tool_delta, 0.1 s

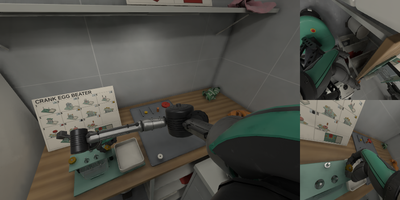R -206 520 331, 0 100 0, 24 0 97, 19, tips 14 29 124, 24 61 125, 7 66 125, -10 40 64, -21 39 57. L -343 669 10, 55 -18 82, -6 -98 -18, 96, tips 15 12 123, 21 -106 124, 4 -106 125, -13 -107 122, -28 -104 102. Base. Head -34 36. Camera 1503, 0 59 81, 100 0 0

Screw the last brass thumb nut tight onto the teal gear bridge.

R498500499500500498485t502510497i499499499m499495498r500500500l500500500 L499501500500500500500 B500500500
